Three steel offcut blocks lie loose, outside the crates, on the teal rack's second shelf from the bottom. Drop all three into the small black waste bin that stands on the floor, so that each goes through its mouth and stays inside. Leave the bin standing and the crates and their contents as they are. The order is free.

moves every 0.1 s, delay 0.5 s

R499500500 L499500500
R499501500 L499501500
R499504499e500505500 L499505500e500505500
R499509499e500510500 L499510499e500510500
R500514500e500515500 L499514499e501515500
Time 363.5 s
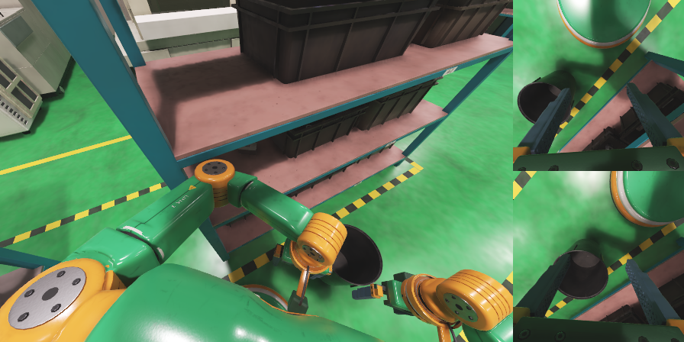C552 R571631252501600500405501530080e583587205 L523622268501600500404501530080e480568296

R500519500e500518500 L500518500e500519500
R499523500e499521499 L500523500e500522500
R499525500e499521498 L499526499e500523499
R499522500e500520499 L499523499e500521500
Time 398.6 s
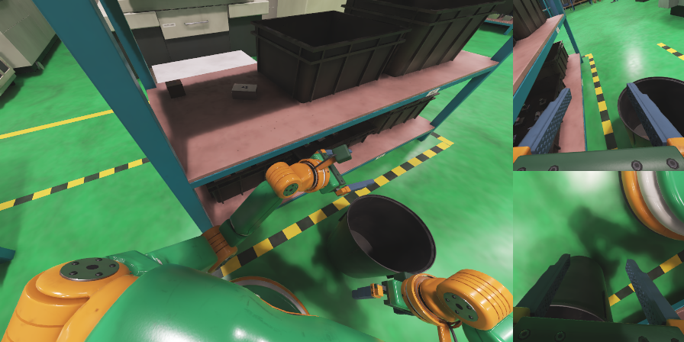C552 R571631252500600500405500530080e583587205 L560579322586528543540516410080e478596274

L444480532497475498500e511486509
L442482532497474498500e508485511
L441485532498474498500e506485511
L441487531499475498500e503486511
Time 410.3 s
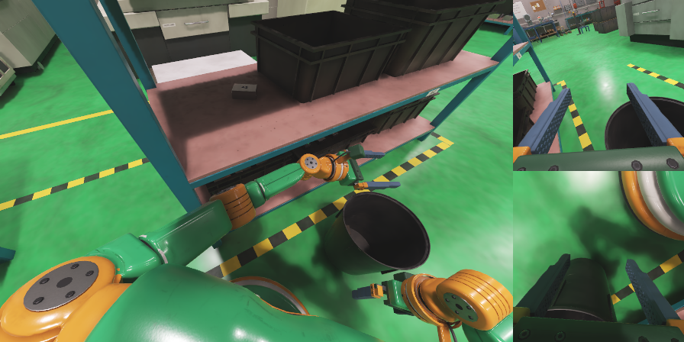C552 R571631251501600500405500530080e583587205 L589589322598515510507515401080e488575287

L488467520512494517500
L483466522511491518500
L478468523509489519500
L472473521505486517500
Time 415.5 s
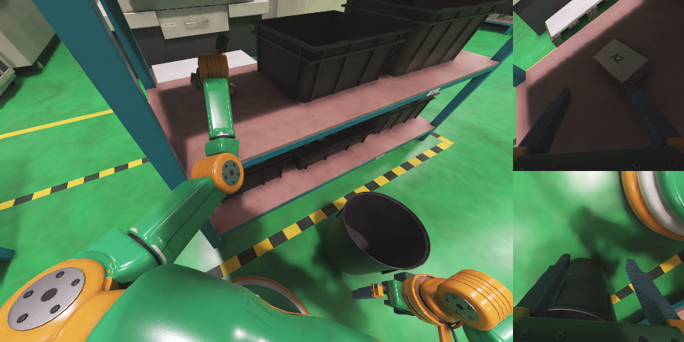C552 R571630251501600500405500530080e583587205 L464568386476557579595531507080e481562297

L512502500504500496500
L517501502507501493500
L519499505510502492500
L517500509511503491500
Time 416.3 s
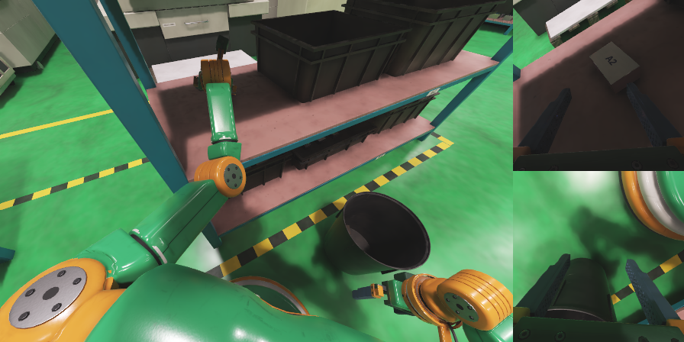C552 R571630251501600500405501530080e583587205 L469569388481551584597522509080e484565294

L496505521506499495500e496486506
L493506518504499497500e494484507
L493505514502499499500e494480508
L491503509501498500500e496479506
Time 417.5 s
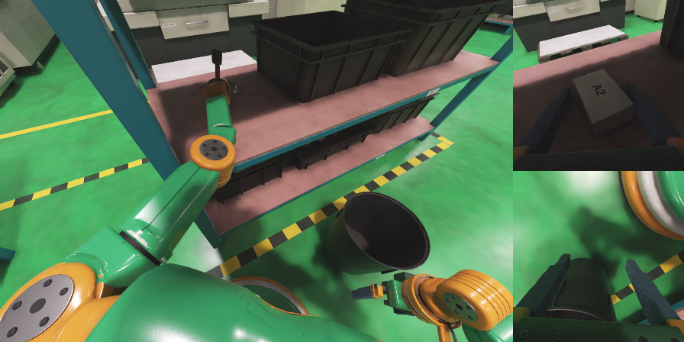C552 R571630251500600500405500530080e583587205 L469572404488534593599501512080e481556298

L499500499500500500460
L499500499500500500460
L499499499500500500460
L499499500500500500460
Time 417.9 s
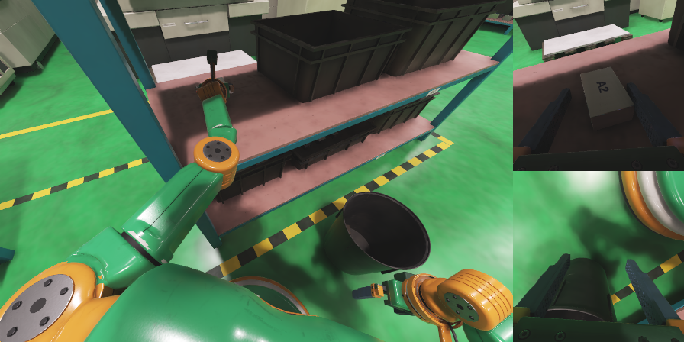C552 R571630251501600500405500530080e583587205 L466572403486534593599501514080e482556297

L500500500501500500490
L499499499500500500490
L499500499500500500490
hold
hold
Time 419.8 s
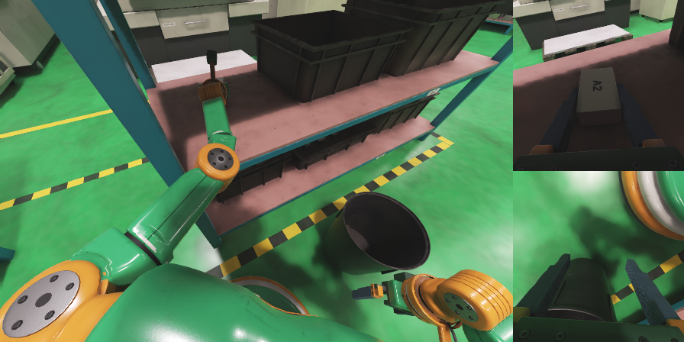C552 R571631251501600500405501530080e583587205 L466572403487533593599501513050e480561297

L513474493505515508500
L516476488503516508500
L518477481500516508500e498504500
L521479475497516508500
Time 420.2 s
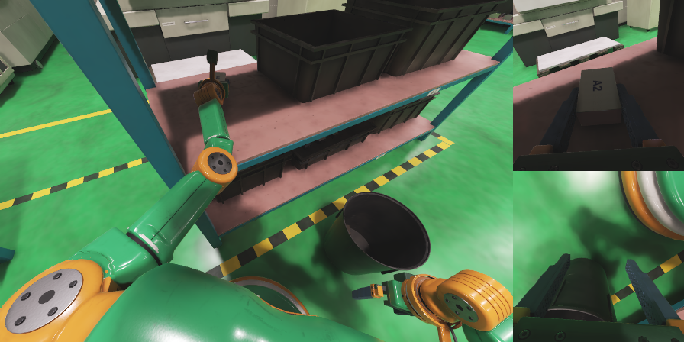C552 R571630251501600500405501530080e583587204 L469567405498523597600508501050e479563297

L524484467496515507500
L527488459495514505500e510505494
L532494456494512503500e507514492
L534499456495510501500e506520490
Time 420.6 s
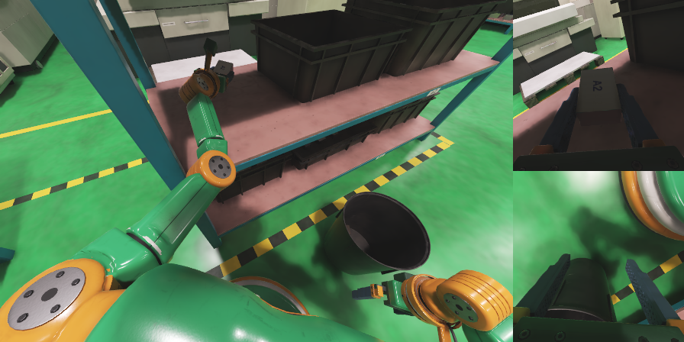C552 R571630251501600500405501530080e583587204 L476558400518522596595520477050e478564297

L537504458497510500500e505523488
L540505460499510499500e502525487
L543505463500511500500e498525487
L545505465501513500500e495522489
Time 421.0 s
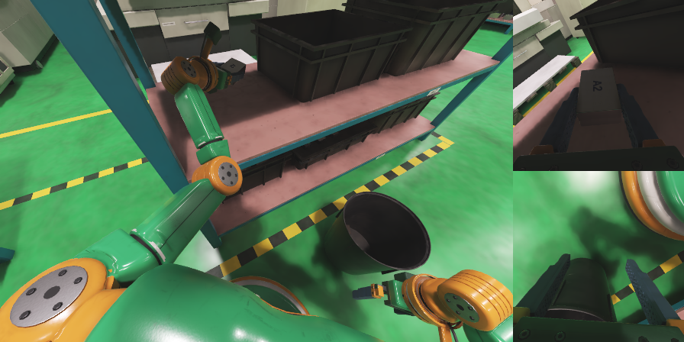C552 R571630251501600500405501530080e583587204 L487554383535532588587525457050e482567295

L546504465502514500500e493519491
L546504466502515500500e498514491
L546504467501515499500e500512491
L546506467501514498500e502511489
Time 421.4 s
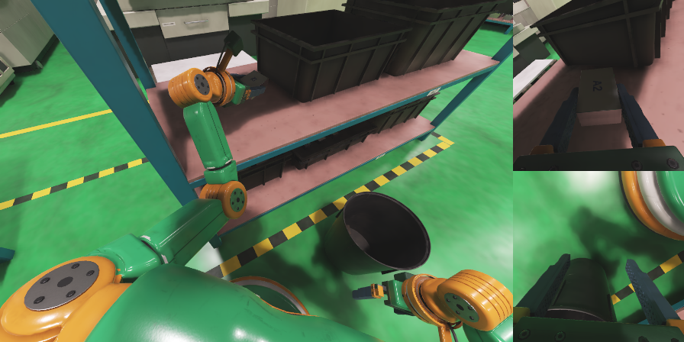C552 R571630251501600500405501530080e583587205 L503556366547534582579525444050e483578289

L545508467501513498500e500512488
L545511468501513497500e501512487
L544514468500512497500e504511485
L543516468499512497500e501510487
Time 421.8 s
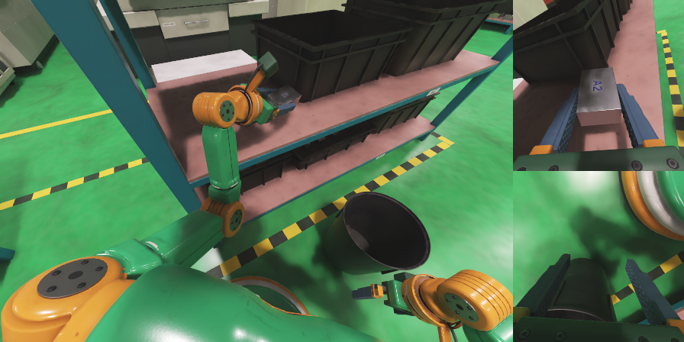C552 R571630251501600500405501530080e583587205 L524559351563533571565527430050e482584285

L542517469499511497500e496509491
L540520471499511497500e495508494
L539522471498511497500e497507494
L539522471497510497500e499504495
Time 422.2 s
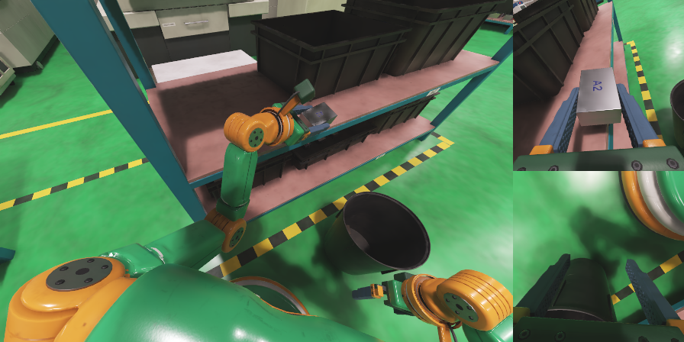C552 R571630251500600500405501530080e583587205 L544565338575530558552527419050e483589279

L538524471497509497500e500502497
L536525471497509497500e500500500
L534527472496509497500e501498502
L533529472496509498500e504495503
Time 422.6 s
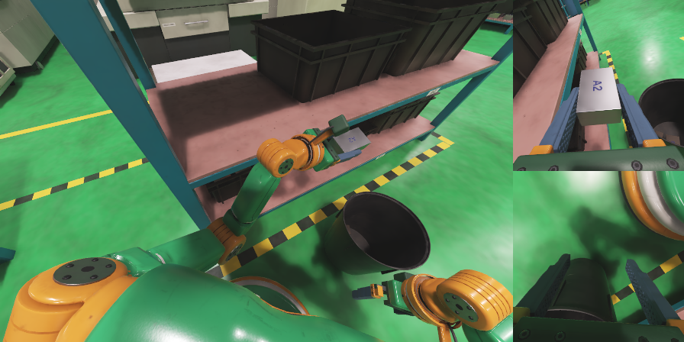C552 R570630251501600500405501530080e583587205 L562575325585529544538524411050e482592276

L530532473495509499500e506493504
L527534473495508499500e509491505
L521533477494506499500e509490505
L514531481494504500500e509489505
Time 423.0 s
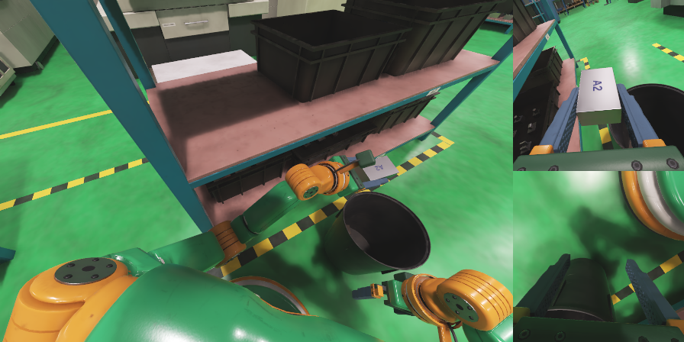C552 R570630251501600500405501530080e583587205 L579587313591528531526519405050e482592275

L507527486494503501500e507489505
L503523489494502501500e507490504
L499519493494500501500e505494504
L497514496496499501500
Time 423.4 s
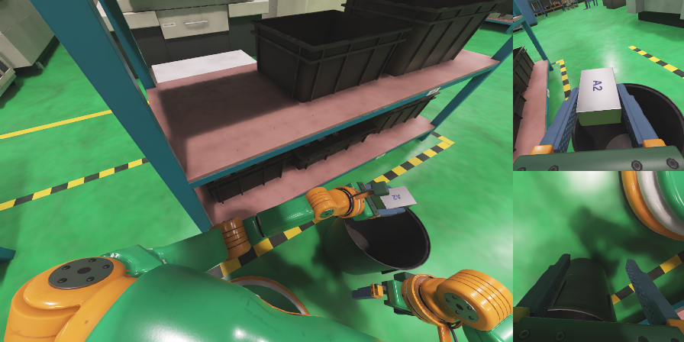C552 R570630251501600500405501530080e583587205 L592603301594529517515511402050e486589276

L497507498
L499500499499500500500
hold
hold
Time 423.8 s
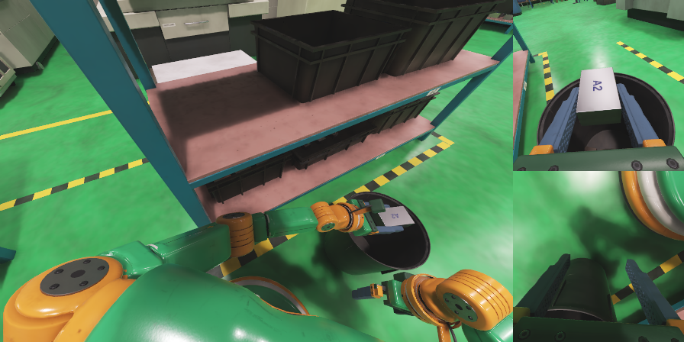C552 R570631251500600500405500530080e582587205 L594615296594532512512502401050e488585278

hold
L499497499
L499498499500500498530
hold
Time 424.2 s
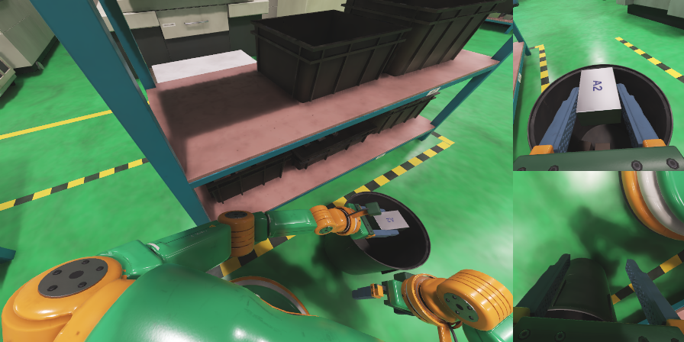C552 R570630251500600500405500530080e583587205 L593617296593534511512500401050e489585278

hold
hold
hold
hold
hold
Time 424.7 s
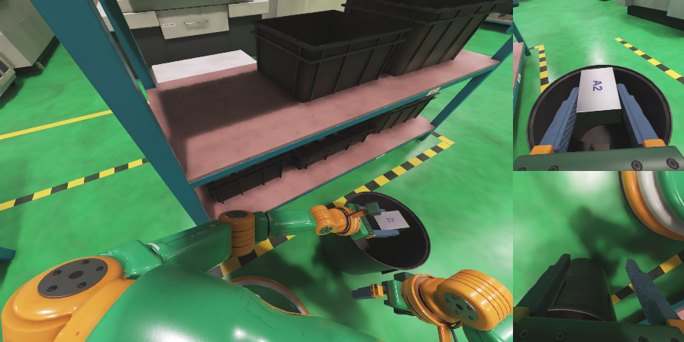C552 R570630251500600500405500530080e583587205 L593618296594533511512500401050e489585278

hold
L498497499500500502500
L496486500500501505500
L492474503501501509500
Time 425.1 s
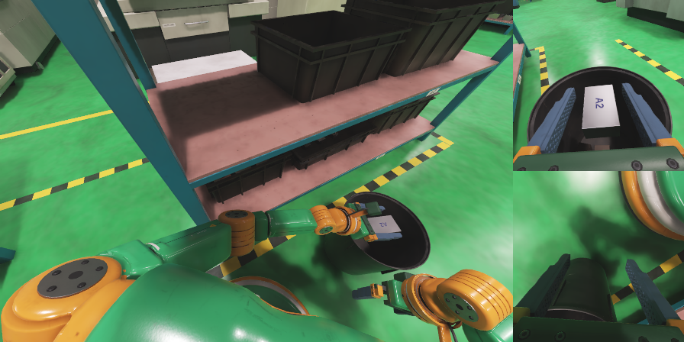C552 R571630252501600500405501530080e583587205 L594617296594532511512500401080e489585279

L486465507503501513500
L483464509504501514500e503492505
L485471508504502513500e506487507
L490481505503502510500e506485508
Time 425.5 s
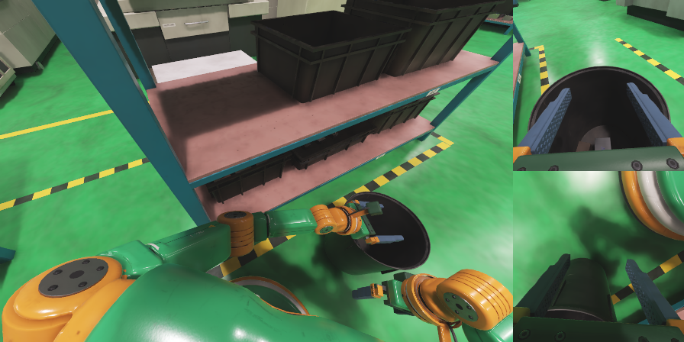C552 R571631252500600500405500530080e583587205 L593615296593536510511500401080e488586279

L495491502
hold
hold
hold
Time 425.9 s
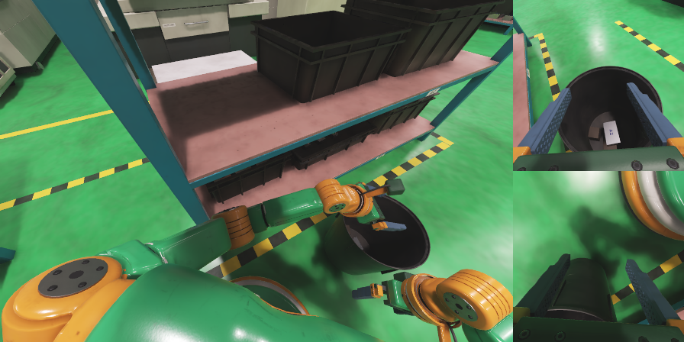C552 R571631252500600500405500530080e583587205 L587601299584553511508507401080e488583281

hold
hold
hold
hold
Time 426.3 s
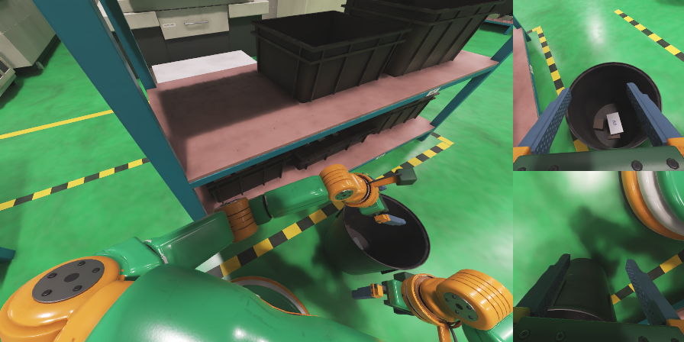C552 R571631252501600500405500530080e583587205 L586599300582556511507509401080e489581283

hold
hold
hold
hold
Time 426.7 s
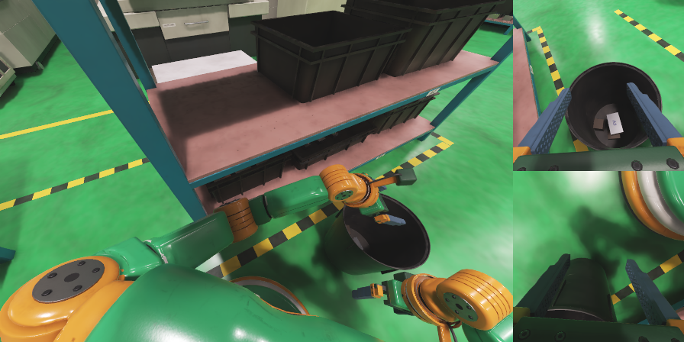C552 R571631252501600500405500530080e583587205 L586599300582556511507509401080e489581283

hold
hold
hold
hold
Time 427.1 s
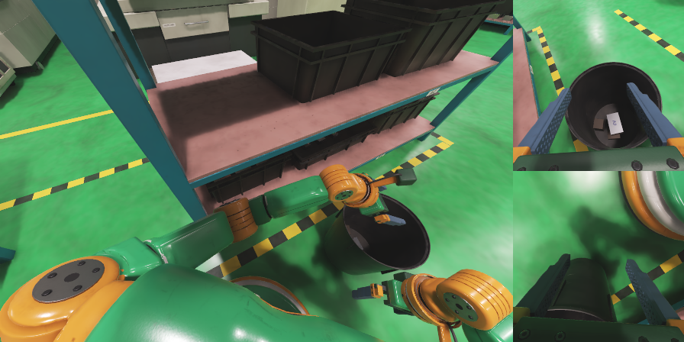C552 R571631252501600500405500530080e583587205 L586599300582556511507509401080e489581283

done
